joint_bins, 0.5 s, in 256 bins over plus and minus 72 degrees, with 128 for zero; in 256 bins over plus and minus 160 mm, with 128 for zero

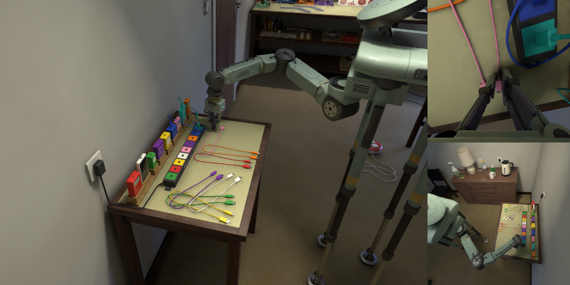R joints 37 103 -96 93 101 -86 151, 762 78 23, 0 -4 -100, 99 -11 0, 12. Torso joints 604. Base. Camera 200 1275 872, 35 -73 -58, -90 -43 0

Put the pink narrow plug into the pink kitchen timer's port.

128 136 136 125 136 120 126 0 129 128 128 128
